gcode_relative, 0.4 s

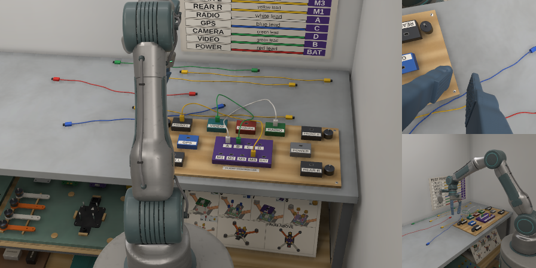R 539 -67 910, -14 30 -94, 81 58 7, 27. Base. Camera -881 94 1964, 74 -17 -65, -24 -97 -3

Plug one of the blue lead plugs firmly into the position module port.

G91 G1 X33.6 Y91.8 Z-11.6 A13.3 B8.0 C-11.8 S30.2
